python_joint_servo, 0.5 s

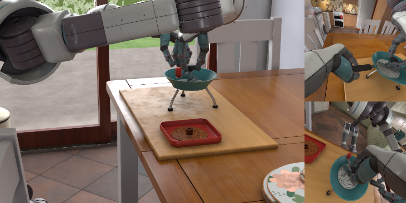R joints -32 130 68 93 138 -96 -108, 665 -262 937, 0 0 -100, -85 53 0, 23, tips 21 36 153, 34 80 155, 9 81 155. L joints 102 34 -61 106 73 -58 53, 743 -99 902, -25 -56 -79, -91 41 0, 23, tips 21 -37 153, 30 -80 155, 6 -81 155. Torso joints 278. Camera -465 -1500 1406, 58 74 -34, 79 -61 1
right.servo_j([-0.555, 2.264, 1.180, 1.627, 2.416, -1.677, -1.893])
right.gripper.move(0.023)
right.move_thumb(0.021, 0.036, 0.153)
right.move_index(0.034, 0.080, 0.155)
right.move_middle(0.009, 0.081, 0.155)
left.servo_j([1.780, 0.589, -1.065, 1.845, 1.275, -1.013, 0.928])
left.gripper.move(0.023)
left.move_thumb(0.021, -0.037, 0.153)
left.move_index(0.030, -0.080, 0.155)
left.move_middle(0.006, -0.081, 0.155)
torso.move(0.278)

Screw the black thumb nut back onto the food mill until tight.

right.servo_j([-0.545, 2.236, 1.170, 1.643, 2.430, -1.613, -1.800])
right.gripper.move(0.005)
right.move_thumb(0.025, 0.073, 0.139)
right.move_index(0.032, 0.062, 0.149)
right.move_middle(0.008, 0.062, 0.146)
left.servo_j([1.780, 0.589, -1.065, 1.848, 1.274, -1.014, 0.930])
left.gripper.move(0.002)
left.move_thumb(0.026, -0.073, 0.138)
left.move_index(0.029, -0.055, 0.145)
left.move_middle(0.007, -0.067, 0.149)
